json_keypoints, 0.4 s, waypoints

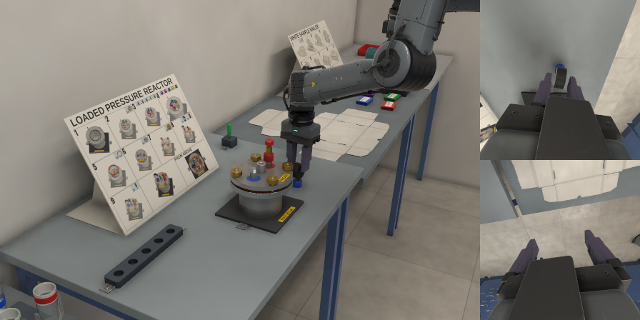R 200 -270 1099, 0 0 -100, 0 -100 0, 94. L 335 151 887, 0 0 -100, -98 18 0, 34. Base. Camera -117 1363 1510, 42 -80 -43, -88 -47 1
{"right": {"points": [200.3, -269.9, 1219.3, 200.3, -212.9, 1099.3, 200.3, -326.9, 1099.3]}, "left": {"points": [335.2, 151.1, 1006.9, 308.5, 155.9, 887.0, 361.3, 146.1, 886.8]}, "base": [0.0, 0.0, 0.000]}

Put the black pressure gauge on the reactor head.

{"right": {"points": [200.4, -269.7, 1219.4, 200.4, -212.7, 1099.4, 200.4, -326.7, 1099.4]}, "left": {"points": [334.1, 151.0, 995.4, 308.3, 156.1, 875.2, 361.1, 146.7, 875.5]}}
